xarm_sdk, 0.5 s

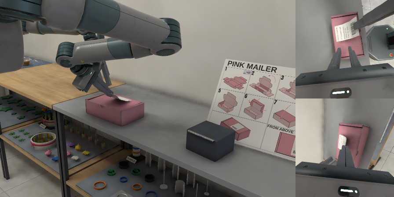R 503 -10 115, 71 2 -70, -70 -3 -71, 0. L 562 81 122, 1 -40 -91, -100 -3 0, 28. Base. Camera -244 -877 492, 71 62 -33, 66 -75 1
right.set_servo_cartesian([502.8, -9.6, 115.4, -134.7, -0.1, -88.0])
right.set_gripper_position(0)
left.set_servo_cartesian([561.7, 81.1, 121.5, 180.0, -23.9, -88.4])
left.set_gripper_position(187)
base.move(0.0, 0.0, 0.0)

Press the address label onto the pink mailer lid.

right.set_servo_cartesian([501.7, -11.2, 112.8, -135.0, -0.1, -88.0])
base.move(0.2, 0.1, 0.0)
